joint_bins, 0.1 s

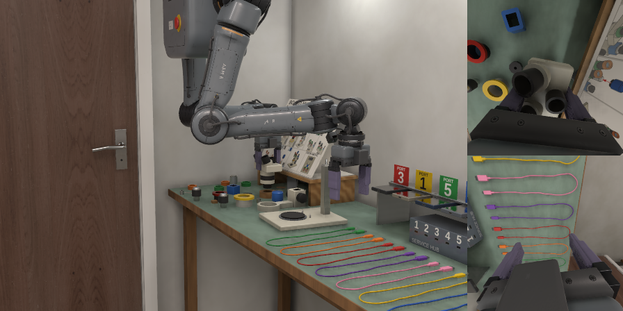R joints -21 -3 20 122 21 -101 35, 270 -379 194, 0 0 -100, -96 -27 0, 94. L joints -5 -2 25 97 1 -92 -111, 369 402 124, 0 0 -100, 100 9 0, 69. Torso joints 650. Base. Camera -492 -1664 528, 33 93 -16, 94 -33 0

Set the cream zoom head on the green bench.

128 128 128 128 128 128 128 255 119 125 122 143 129 123 133 159 128 128 128 128
